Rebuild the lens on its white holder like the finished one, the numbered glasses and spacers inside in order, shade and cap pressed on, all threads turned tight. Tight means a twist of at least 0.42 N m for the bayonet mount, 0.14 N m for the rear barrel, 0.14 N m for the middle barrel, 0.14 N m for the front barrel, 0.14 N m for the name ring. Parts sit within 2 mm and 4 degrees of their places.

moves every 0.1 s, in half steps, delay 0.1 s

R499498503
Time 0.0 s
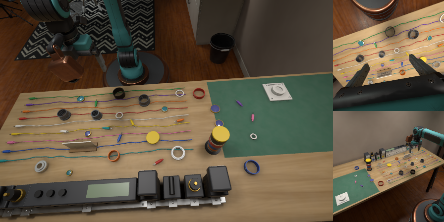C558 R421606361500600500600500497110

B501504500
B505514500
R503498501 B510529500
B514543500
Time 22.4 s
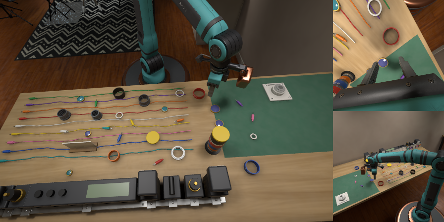C558 R542647364501600500537500593057

R345502481498458501500
R345502481498458501500
R345502481498458501500
R345504481499458503500
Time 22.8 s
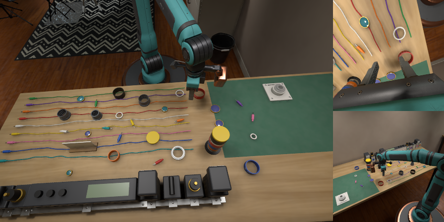C558 R519648361501600500516500599057

R346502480499458503500
R346502480499458503500
R345504479500458500500
R344504480500458500500
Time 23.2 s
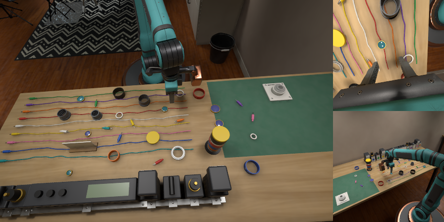C558 R495649358500600500493500600057

R344502480500458500500
R344502480499458503500
R344502480499458503500
R344504480499458503500
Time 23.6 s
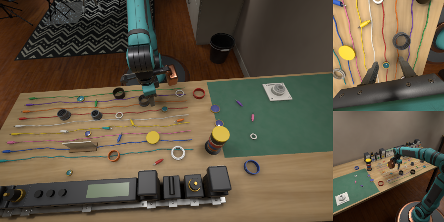C558 R472649355501600500471500596057

R344504480499458503500
R344504480499458503500
R345502479499458503500
R345502479499458503500
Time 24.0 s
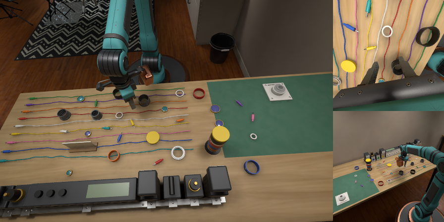C558 R449650353501600500451501587057

R344502480499458503500
R345504481499458503500
R351506480499460503500
R361508482501464502500
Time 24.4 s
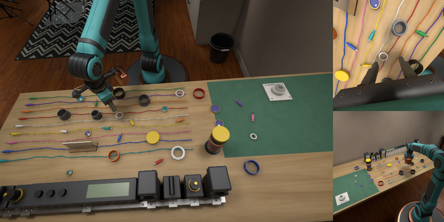C558 R425651350501600500433501574057

R384516483501470502500
R409526488501478502500
R441530491499486503500
R466528496
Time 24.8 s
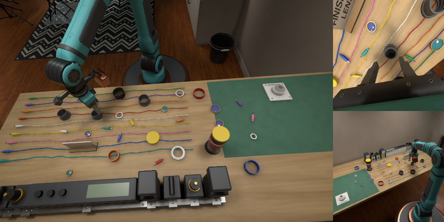C558 R408654348501600500422501562057

hold
R496508500
R500502500
hold
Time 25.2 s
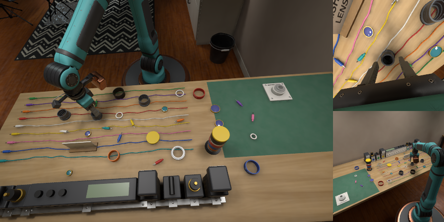C558 R405657347500600500420500561057

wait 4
R503498501
hold
R505498502
hold
hold
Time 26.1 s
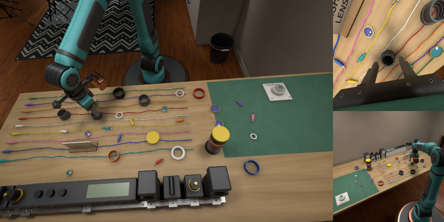C558 R405658347500600500421500561057

hold
hold
R501506502
R504516503
R504528503
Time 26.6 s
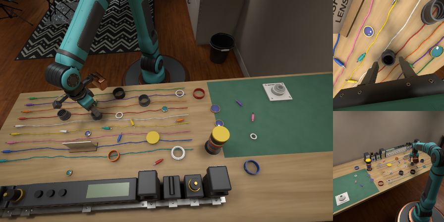C558 R405658347500600500421500561057

R504534503
R504530503
R501522502
R501512502
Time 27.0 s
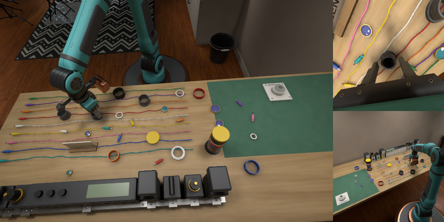C558 R406663347500600500421500561057

hold
hold
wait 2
R501498502500500500476
hold
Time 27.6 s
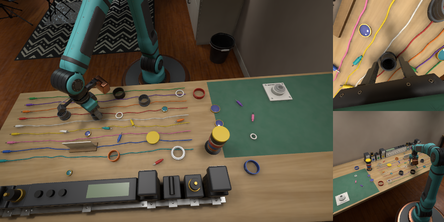C558 R406664347500600500421500561057

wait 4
R503498501500500500490
hold
hold
R504484503
R511468503500498500500
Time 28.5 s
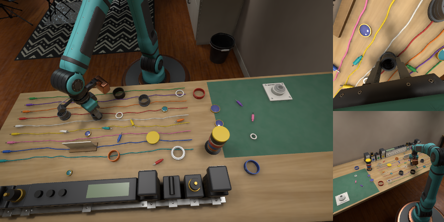C558 R406664347500600500421500561040

R528454505500494500500
R552448508500490500500
R588456512500484500500
R619466518500478500500
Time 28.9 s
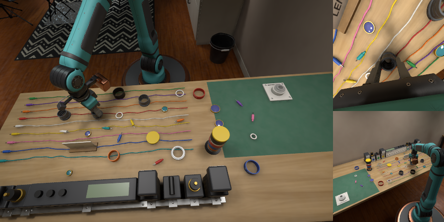C558 R409659348500600500419500559040

R643476521500474500500
R653482522499472498500
R658484524499470498500
R658486524499470498500
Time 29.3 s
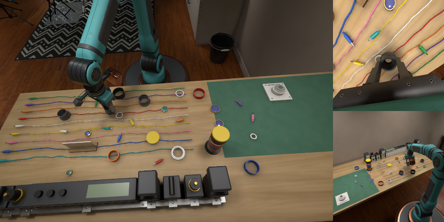C558 R428655350499600500413499549040

R661488525499470498500
R661488525499470498500
R660490523501470497500
R661490525501470497500
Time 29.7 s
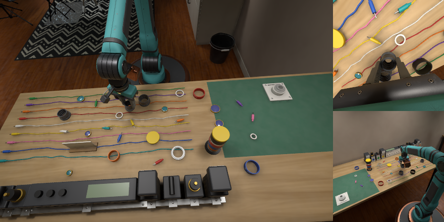C558 R452653353499600499406500535040

R661492525502470499500
R661492525502470499500
R660492523499468498500
R660492523499468498500
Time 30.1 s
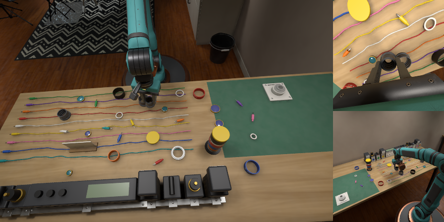C558 R476652356499600500402499520040

R660492523499470498500
R660492523501470497500
R660494523501470497500
R660494523501470497500
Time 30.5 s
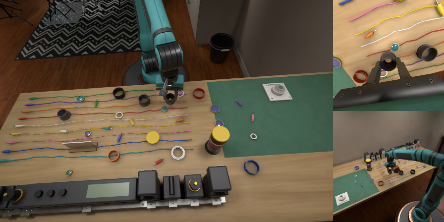C558 R500651358499600500400499504040

R661494525501470497500
R661492525501470497500
R661494525501470497500
R662494522499470498500
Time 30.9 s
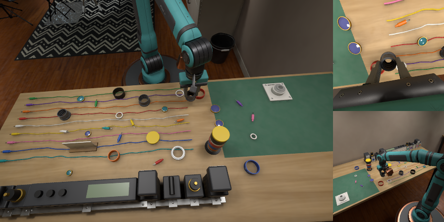C558 R524650361499600500401499488040

R660494523500470500500
R660492523500470500500
R660492523502468499500
R660494523501468497500
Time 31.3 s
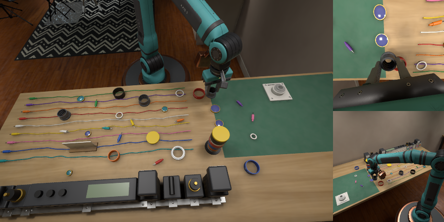C558 R548650364499600499404499473040

R660494523501470497500
R660494523501470497500
R660492523499470498500
R660494523499470498500
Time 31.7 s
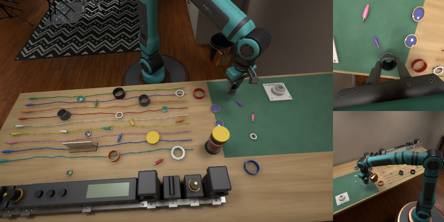C558 R572649367499600500409499458040

R660494523499470498500
R660494523502470499500
R658492524502470499500
R657492522502470499500
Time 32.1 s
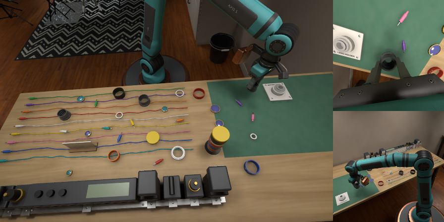C558 R597648370499600500417499444040

R651494523499472498500
R641498522499472498500
R620508520499478498500
R594518515499482498500
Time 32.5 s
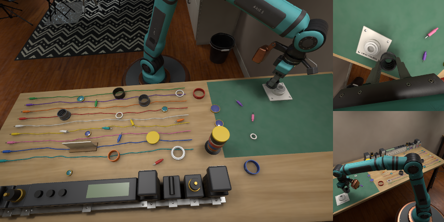C558 R620648373499600500426499432040

R562526510
R535526506
R515518503
hold
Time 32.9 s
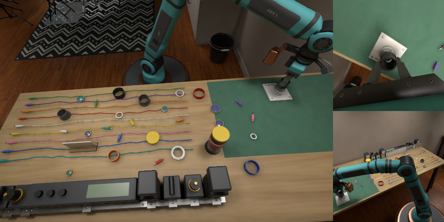C558 R632651374500600500432499427040

hold
hold
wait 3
R495496503
hold
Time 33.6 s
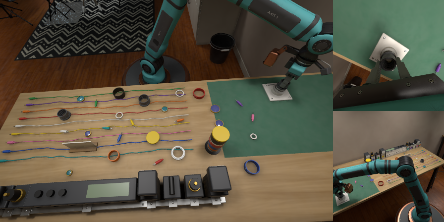C558 R633653374500600500432500427040

hold
hold
R498496501
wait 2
R498502501
R498508501
R498510501
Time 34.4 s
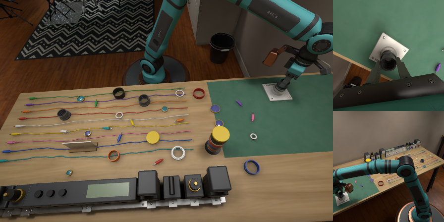C558 R633653374500600499432500427040

R498510501500508500500
R498506501500546500500
R499502503500592500500
R499500503500630500500
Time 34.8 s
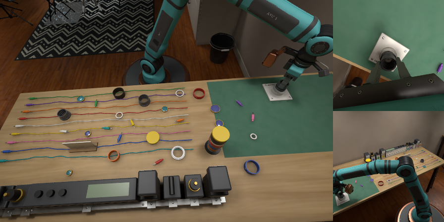C558 R633654374500600500428500430040

R499500503500648500500
R498500501500656500500
R500502500500658500500
R500502500500660500500
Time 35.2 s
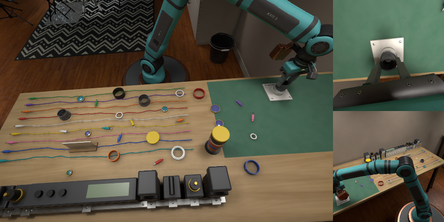C558 R633654374500600500400500493040

R498502501500660500500
R498498501500660500500
R498498501500660500500
R498498501500660500500
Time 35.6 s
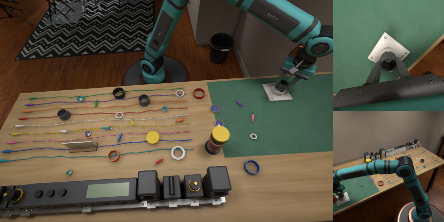C558 R633655374500600500428500570040

R498498501500660500500
R498498501500658500500
R498498501500658500500
R498498501500658500500
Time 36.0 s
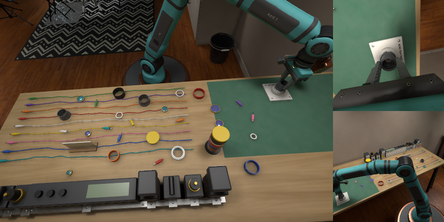C558 R633655374500600500504500600040

R496498500500660500500
R496498500500660500500
R496498502500660500500
R496498502500660500500
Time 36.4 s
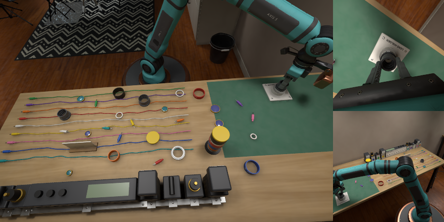C558 R633655374500600500577500564040

R496498502500660500500
R496498502501660502500
R496498502501658502500
R496498502501658502500
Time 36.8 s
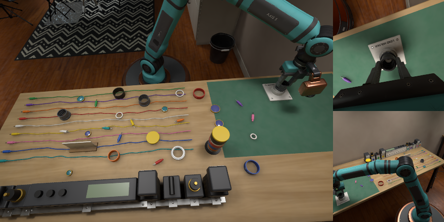C558 R633655374500600500599500486040

R496498502500658500500
R496498502500660500500
R496498502500660500500
R496498502501660502500
